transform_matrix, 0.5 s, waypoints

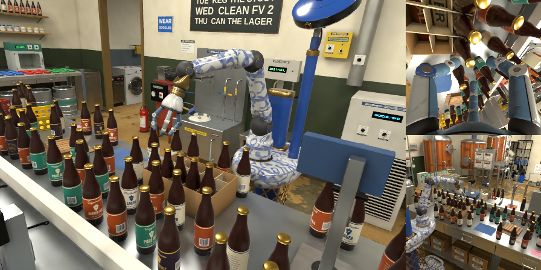R 559 -205 291, 37 -12 -92, 87 -31 39, 56, tips 0 -36 147, 31 18 147, -31 18 146. Base. Camera 1250 480 632, -77 -54 -34, -59 80 5
matrix: 0.329 0.869 0.369 0.559 0.944 -0.305 -0.122 -0.205 0.006 0.389 -0.921 0.291; gripper: 0.056; thumb: 0.000 -0.036 0.147; index: 0.031 0.018 0.147; middle: -0.031 0.018 0.146
base: 0.000 0.000 0.000

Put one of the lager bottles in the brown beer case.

matrix: 0.492 0.791 0.364 0.558 0.870 -0.446 -0.208 -0.353 -0.002 0.419 -0.908 0.269; thumb: 0.000 -0.035 0.147; index: 0.030 0.017 0.147; middle: -0.030 0.017 0.146
